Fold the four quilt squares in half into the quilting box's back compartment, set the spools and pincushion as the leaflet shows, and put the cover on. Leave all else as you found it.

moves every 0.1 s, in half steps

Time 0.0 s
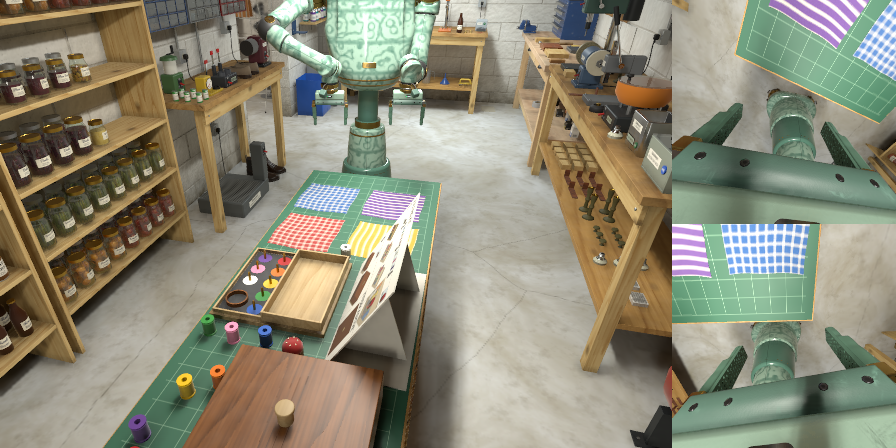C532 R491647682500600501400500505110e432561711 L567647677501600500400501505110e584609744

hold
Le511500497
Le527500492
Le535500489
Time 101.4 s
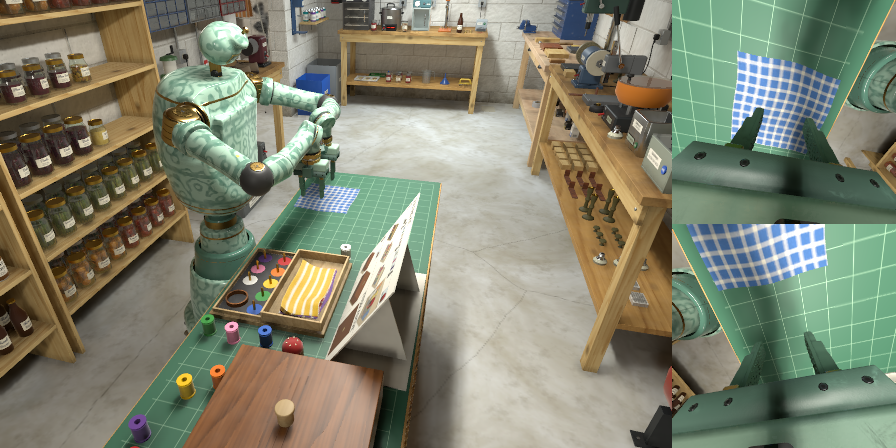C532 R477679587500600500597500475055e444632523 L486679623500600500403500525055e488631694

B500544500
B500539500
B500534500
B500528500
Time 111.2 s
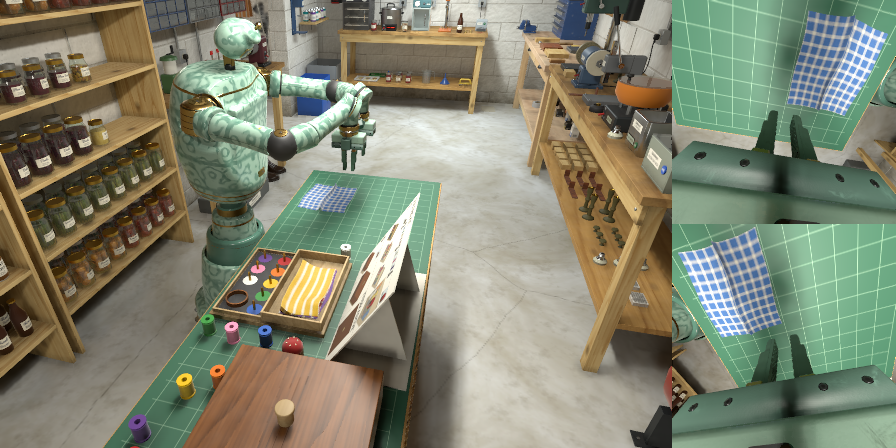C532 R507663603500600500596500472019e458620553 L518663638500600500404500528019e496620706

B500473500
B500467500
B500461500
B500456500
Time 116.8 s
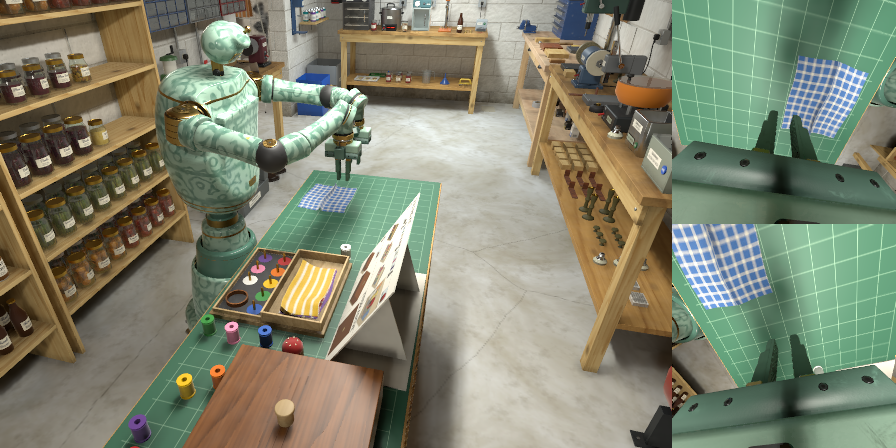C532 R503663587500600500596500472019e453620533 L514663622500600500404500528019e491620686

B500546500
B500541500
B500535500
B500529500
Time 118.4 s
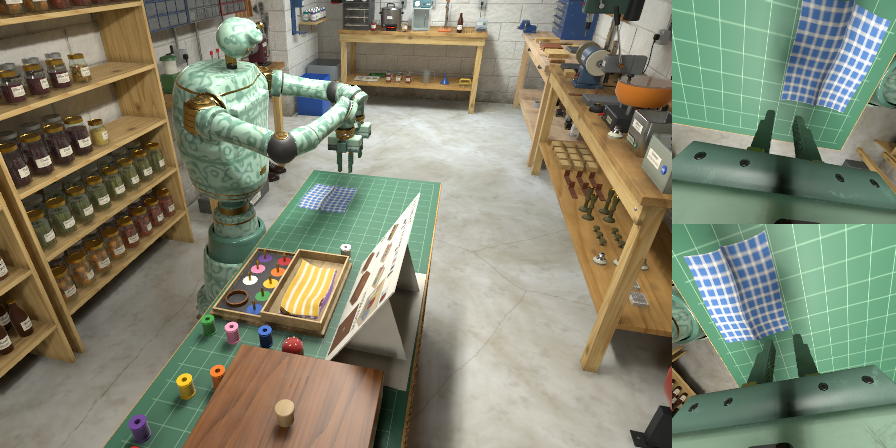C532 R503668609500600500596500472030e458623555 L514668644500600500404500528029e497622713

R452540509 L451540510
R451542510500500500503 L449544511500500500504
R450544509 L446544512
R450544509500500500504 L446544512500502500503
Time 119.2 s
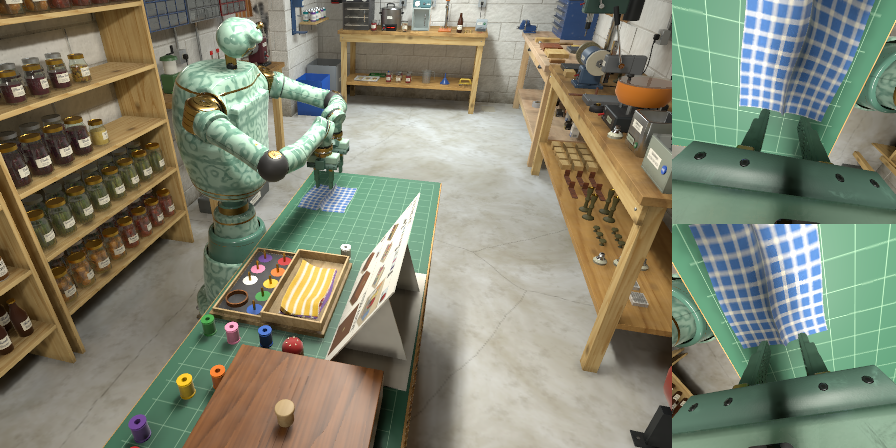C532 R484685613501600500596499472040e450635549 L494685648500600499404500528040e493635720

R480514503 L479516505
hold
hold
hold
hold
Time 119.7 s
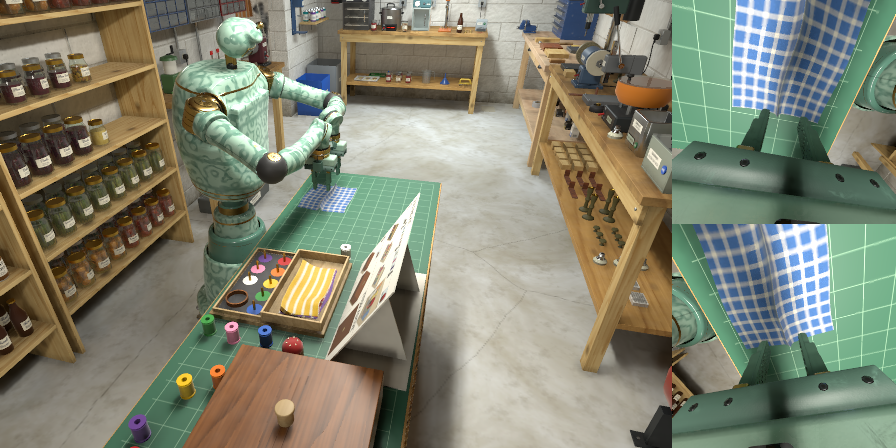C532 R483686613500600500596500472040e449636549 L492686648500600500404500528040e492636721

R500514500500500500497 L503514499500500500497
R500530500500500500495 L505528498500500500495
R498538499 L505536498
R498536499500500500497 L504536500500500500497
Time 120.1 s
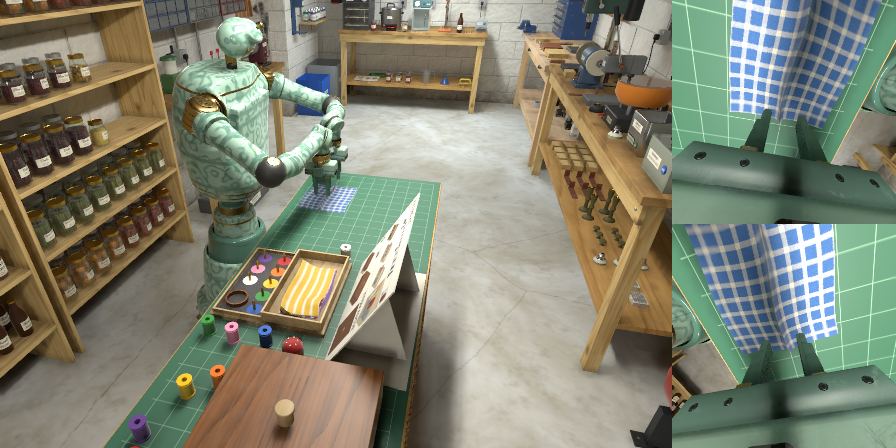C532 R483692613500600500596500472032e448639549 L493692648500600500404500528032e491639720

R498536499 L504536500
R499534502 L504534500
R499530502 L503530499
R498528499 L500526500
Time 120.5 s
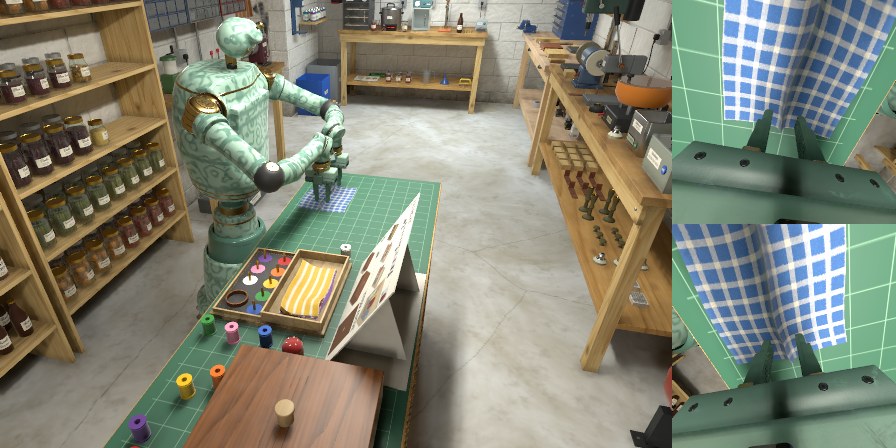C532 R483699613500600500596500472032e446644550 L494699648499600500404500528032e489644720

R498522499 L500522500
R498518499 L500518500
R500512500 L500512500
R500510500 L497508501
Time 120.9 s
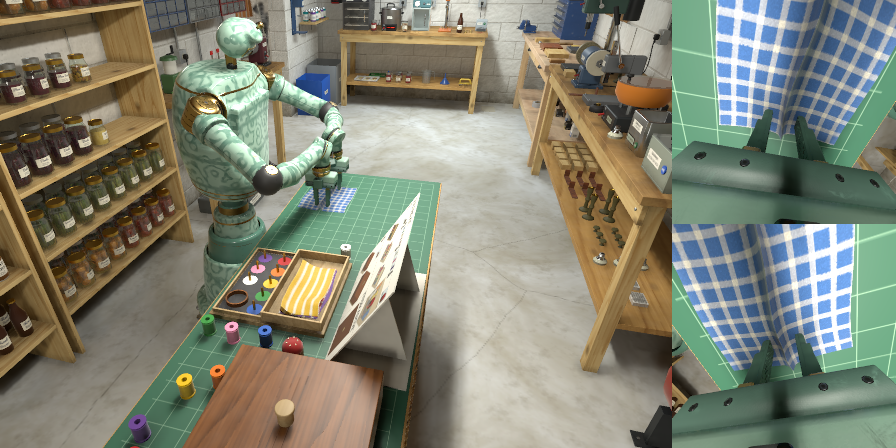C532 R483703613500600500596500472032e445647551 L494703648500600500404500528032e488646720

R500506500 L497506501
R500504500 L500504500
L500502500
L500502500
hold
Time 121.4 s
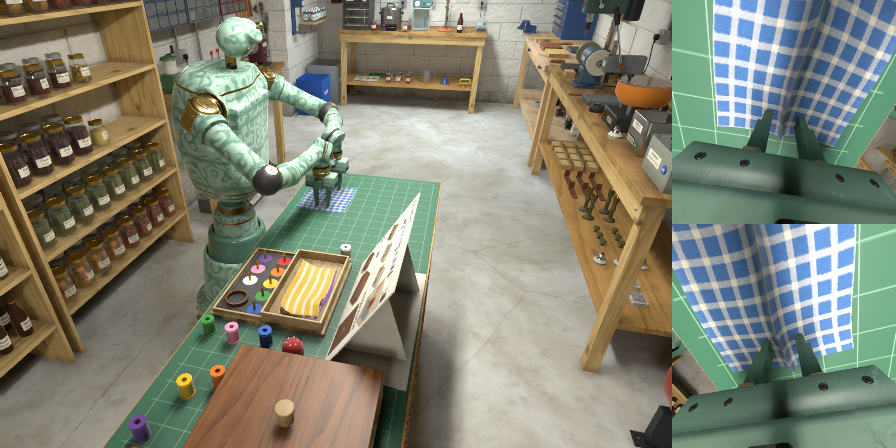C532 R483703613500600500596500472032e445647551 L494703648500600500404500528032e488647720

hold
R500504500500502500493 L500502500500500500493
hold
hold
hold
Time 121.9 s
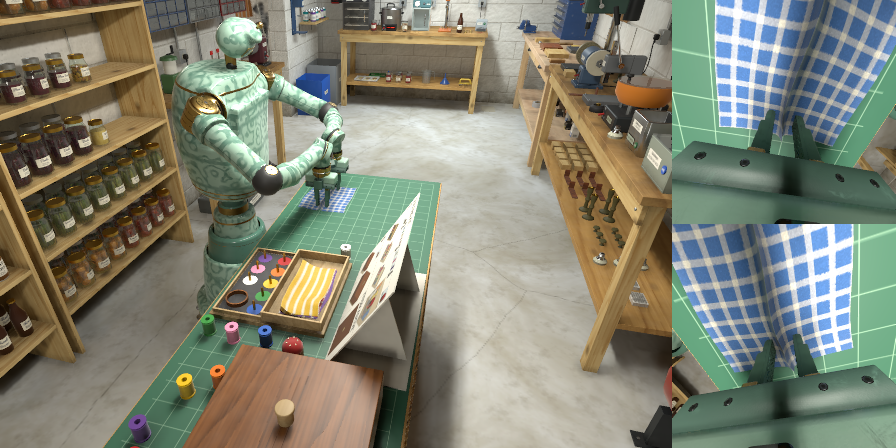C532 R483703613500600500596500471026e445647551 L494703648500600500404500528025e488647720

R500502500498500499493 L500502500500500500493
hold
hold
hold
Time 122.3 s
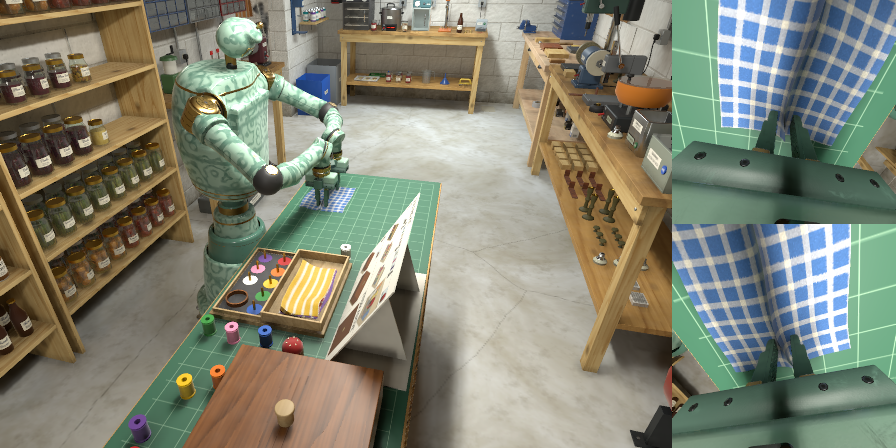C532 R483703613500600499596500471019e445647551 L494703648500600500404500528019e488647720

R500504500501500498494 L500502500500500500494
hold
hold
R501504498500500500500
R501504498500500500493 L500502500500500500493
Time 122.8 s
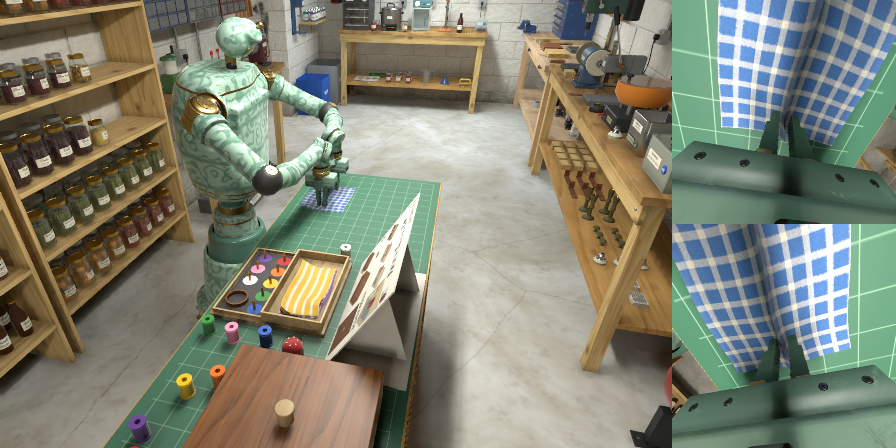C532 R483703613500600500596500472014e445647551 L494703648500600500404500528013e488647720

R501504498500500500493 L500502500500500500493
R500502500500500500495 L500502500500500500495
hold
hold
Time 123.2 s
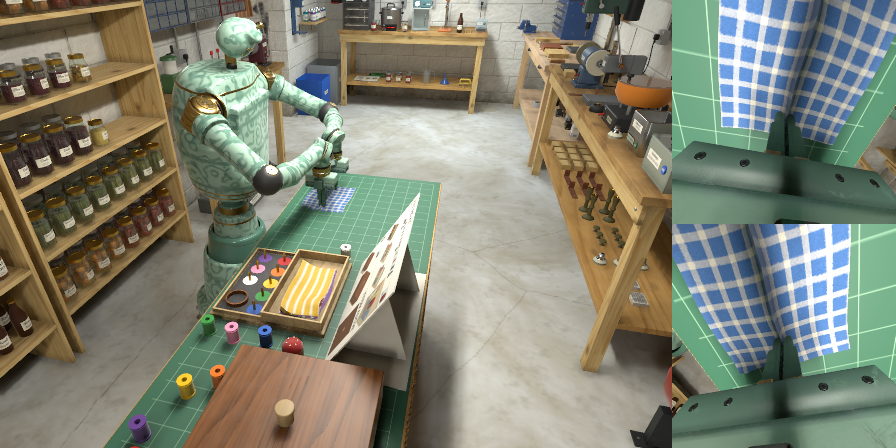C532 R483703613500600500596500472002e445647551 L494703648500600500404500528002e488647720

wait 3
R500498500 L500496500
R500490500 L500490500
R498480499 L499480502
R498472499e504490497 L497472501
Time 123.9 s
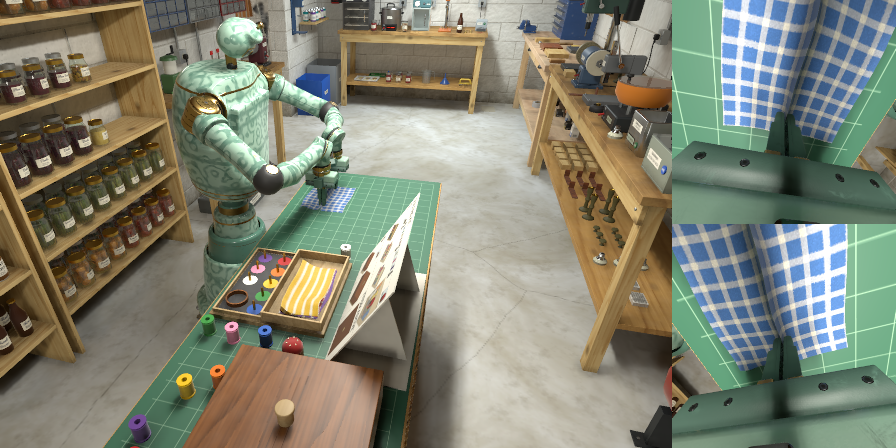C532 R483701613500600500596500472002e446646551 L494701648500600500404500528002e488645720

R498464499 L499464502
R499460502 L500460500e509480500
R500452500 L500454500e512476499
R500448500 L500448500e514470499
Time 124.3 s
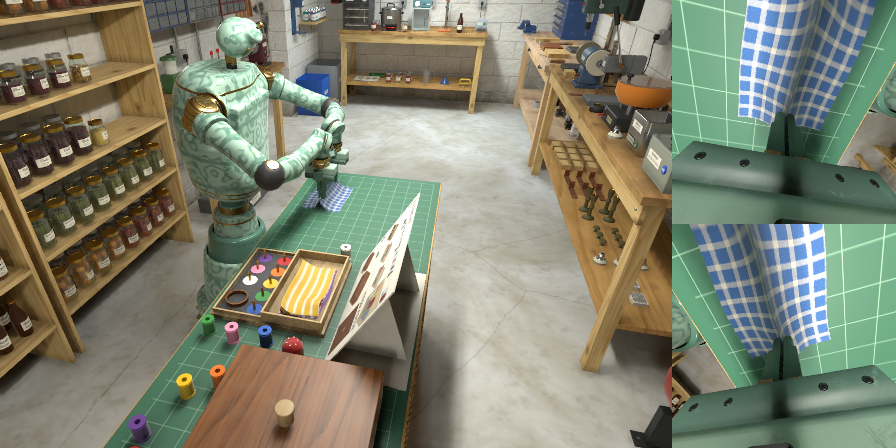C532 R483693613500600500596500472002e448641550 L494693648500600500404500528002e490641720

R500444500 L502444501
R503444499 L503444499
R510442498 L508442498
R516442495 L516444495
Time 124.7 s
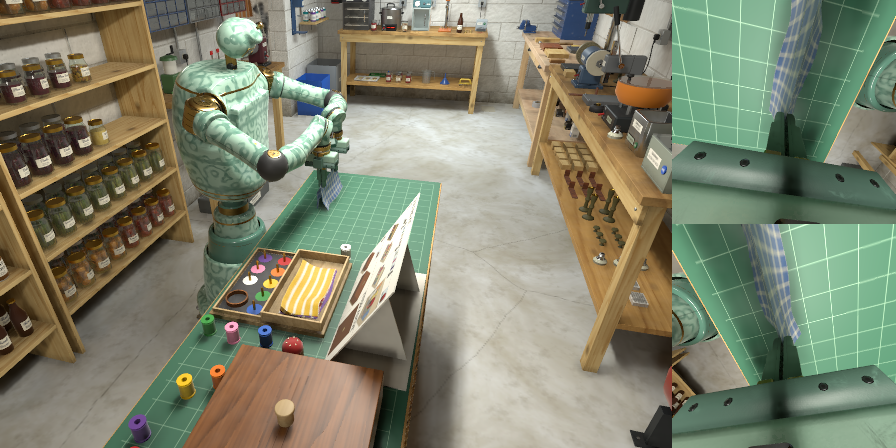C532 R484682613500600500596500472002e451633548 L495681648500600500404500528002e494633720

R527444492 L527444492
R537446490 L537446490
R548450487 L548450487
R556456485e515476515 L555456486
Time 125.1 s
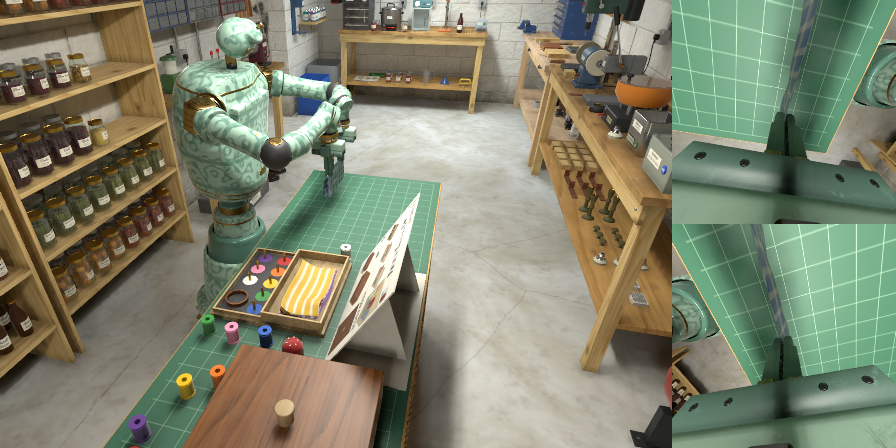C532 R491670611500600500596500472002e454624549 L503670646499600500404499528002e496624717

R560464485e515484519 L560464485
R560470485e515486522 L560470485
R553478485 L553478485
R543484487 L543484487
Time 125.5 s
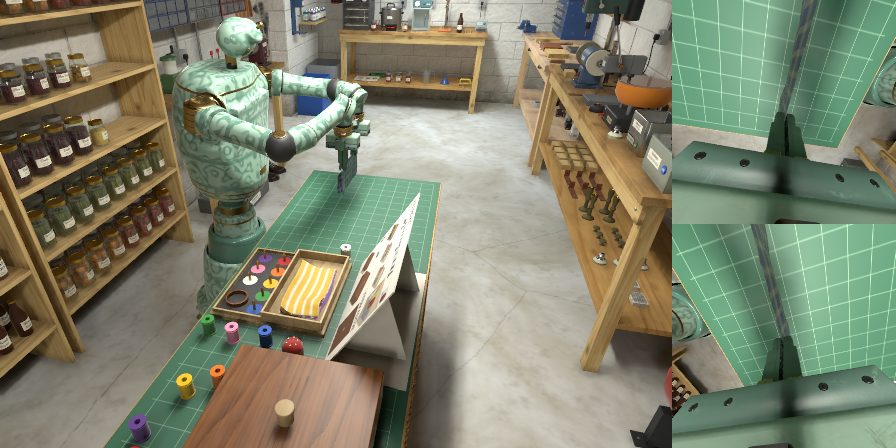C532 R504664608499600500596501472002e457621554 L515664643499600500404499528002e497620712

R530492491 L530492491
R516496495 L515498497
R505500498 L505500498
hold
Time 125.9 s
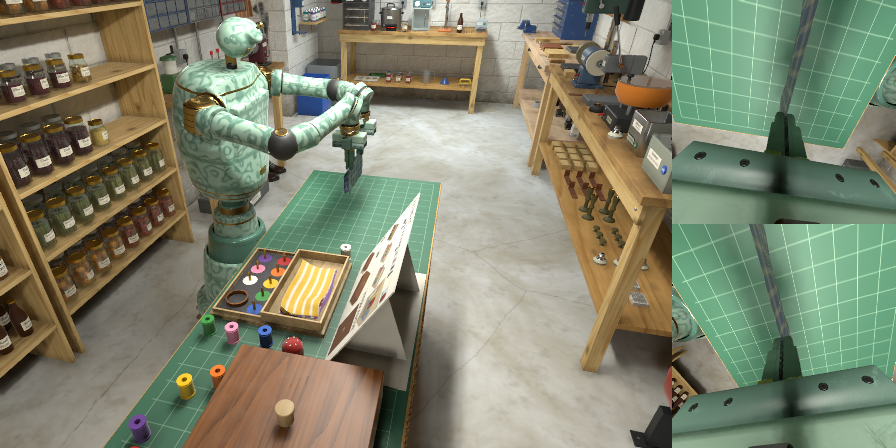C532 R508663606500600500596500472002e458620556 L519663642500600500404500528002e497619709

hold
hold
hold
B500497500
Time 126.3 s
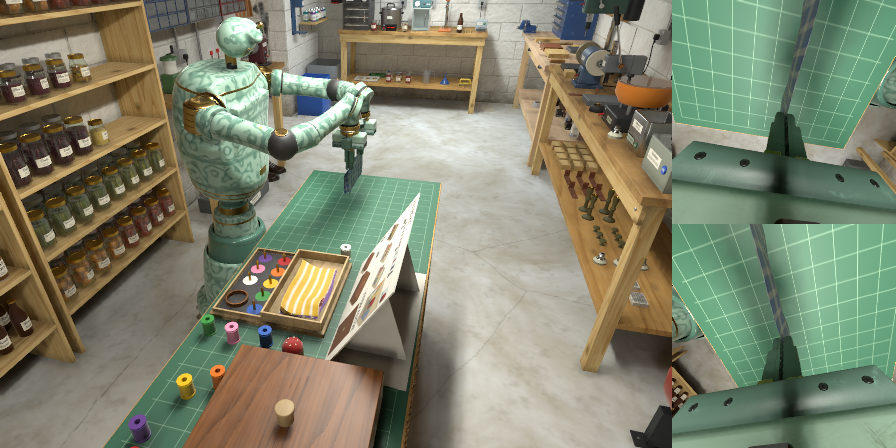C532 R508663606500600500596500472002e458620555 L519663642500600500404500528002e497619709

B500491500
L498498499 B500484500
B500477500
B500471500
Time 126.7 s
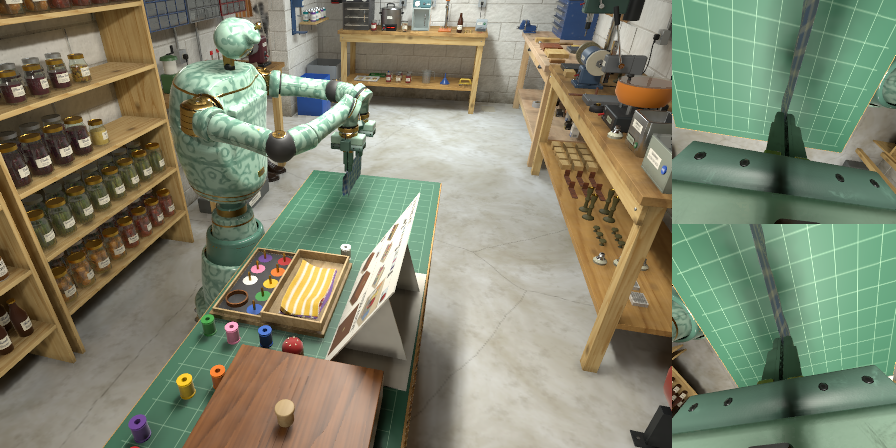C532 R507663601500600500596500472002e457620550 L518663636500600500404500528002e496619704

B500465500
B500460499
B499455499
B499450499
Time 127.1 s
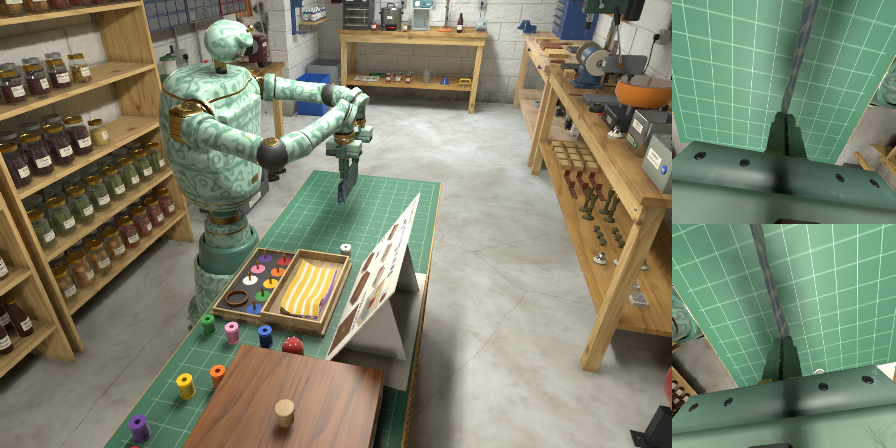C532 R503663585500600500596500471002e452620534 L514663620500600500404500528002e492619688

B500445500
R498498499 B500441500
B500439500
B500436499
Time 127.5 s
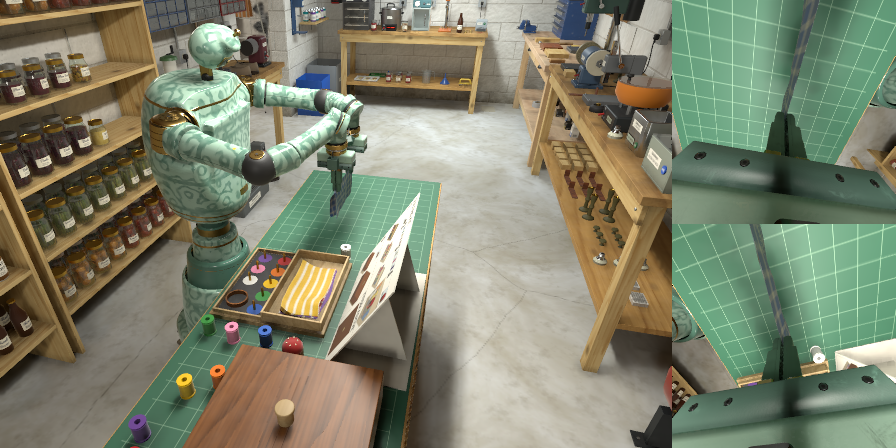C532 R496663561500600500596500471002e446620511 L508663597500600500404500528002e486619664

B500434499
B499433499
B499432500
B500432500
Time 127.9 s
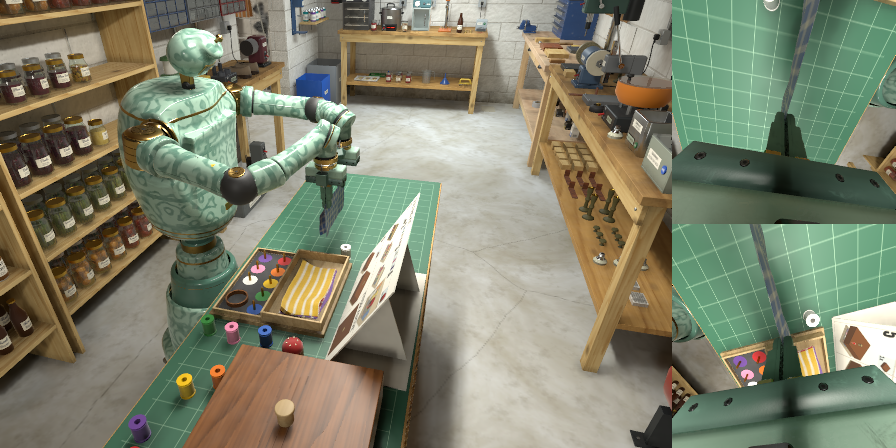C532 R489663534500600500596500471002e439620483 L500663569500600500404500529002e478619637

B500433499
B500434499
B500436499
B500439500
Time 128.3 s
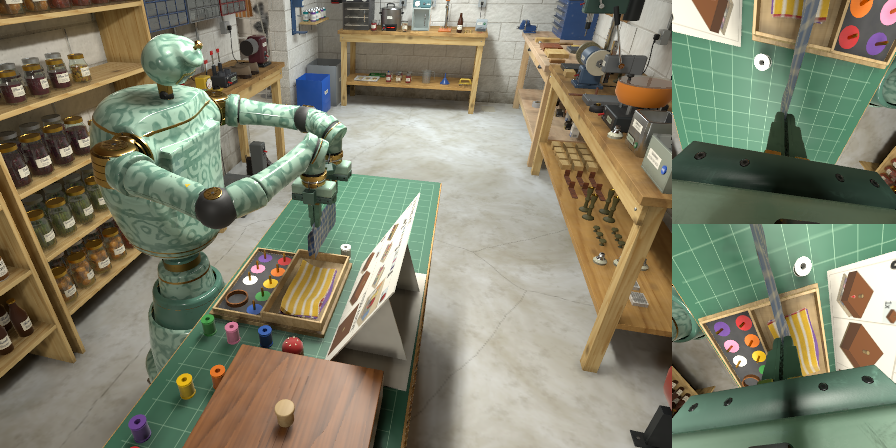C532 R482663507500600500596500471002e432620456 L493663542500600500404500529002e472619610

B499443500
B499446500
B500451499
B500455499
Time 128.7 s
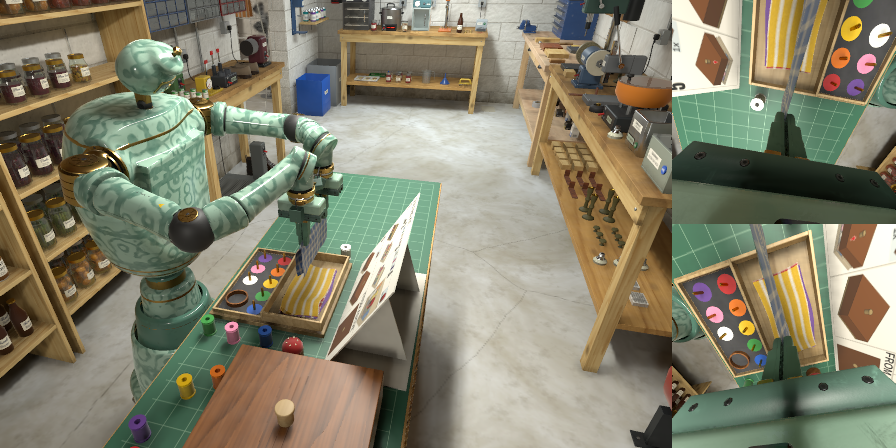C532 R476663485500600500596500471002e426620434 L487663520500600500404500529002e466619588

B500461499
B500466500
B500473500
B500479500
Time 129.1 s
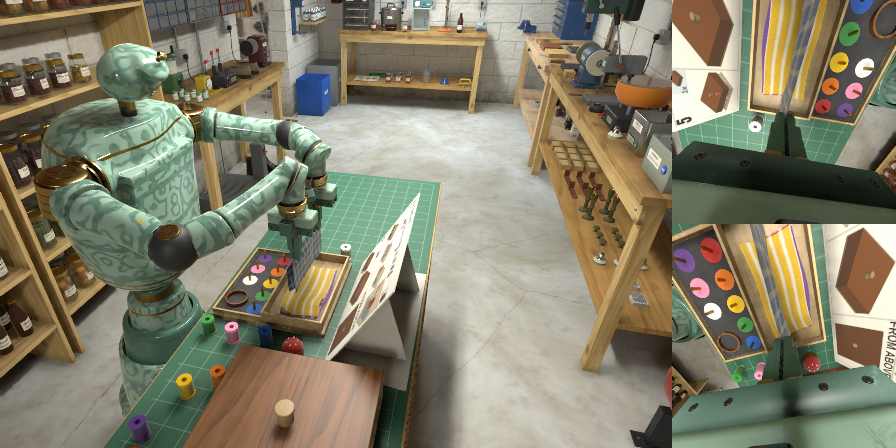C532 R472663470500600500596500471002e422620420 L483663506500600500404500529002e462619574

B500486500
B500492500
hold
hold
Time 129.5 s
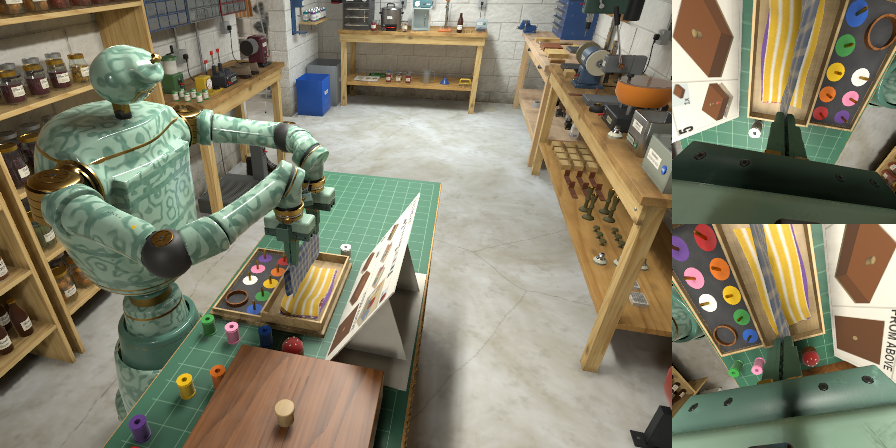C532 R471663467500600500596500471002e421620416 L483663502500600500404500529002e461619570

hold
hold
hold
hold
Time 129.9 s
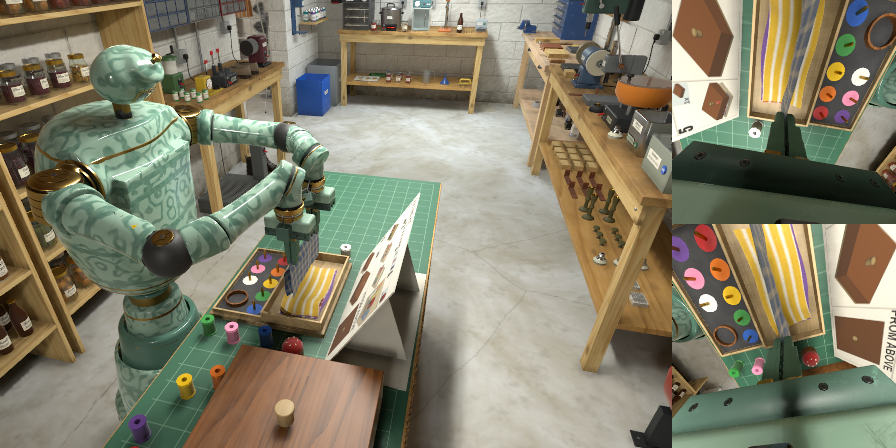C532 R471663467500600500596500471002e421620417 L483663502500600500404500529002e461619570

hold
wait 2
R515502497498500495500 L514502496498500495500
R532506492497498489500 L529506493497498489500
R539510491496498486500 L534510491496498486500
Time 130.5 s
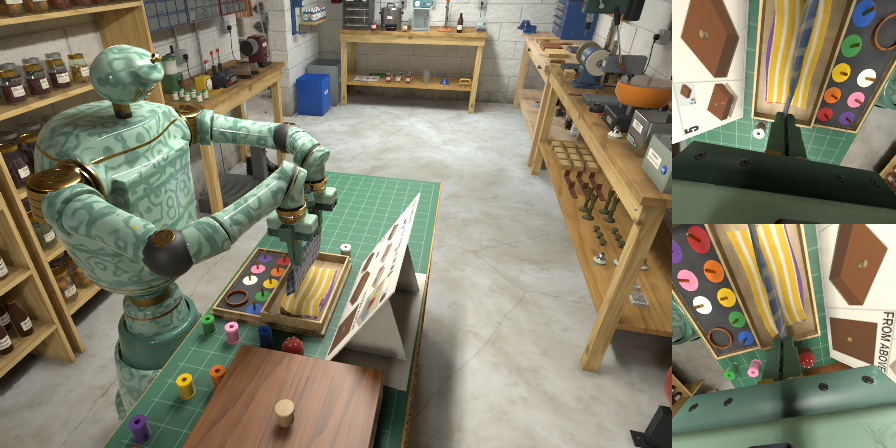C532 R474664466503600499596497471002e421621417 L485664501503600499404503529002e461620569

R536510492496498486500 L533510493496498486500
R532510492496498486500 L528510495496498486500
R527510492496498486500 L523512494496498486500
R523512494495498488500 L521512495498498487500
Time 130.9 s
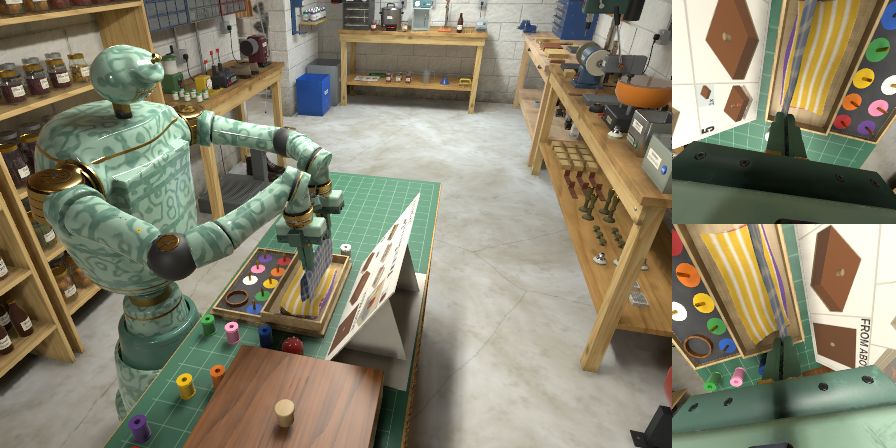C532 R481666464512599497595487473002e421624419 L492667500512599497405513527002e460624569

R521514495497498489500 L518514496497498489500
R521516495497498489500 L515516497497498489500
R518516496498498487500 L514518496497498489500
R513518498498496487500 L510518498498498487500
